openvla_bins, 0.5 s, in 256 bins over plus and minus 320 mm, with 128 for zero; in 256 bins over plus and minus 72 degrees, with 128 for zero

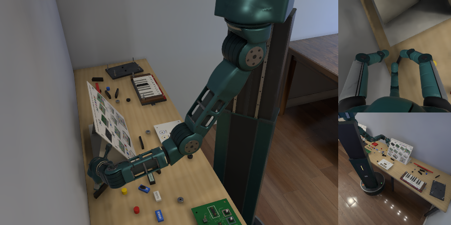R -274 260 1180, -21 42 88, 72 68 -15, 31, tips 0 -24 153, 20 12 152, -21 12 153. Base. Camera 954, -3 -82 -58

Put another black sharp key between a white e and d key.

127 131 132 130 128 131 53 128 128 128 128 128 128 128 128 128 128 128 128
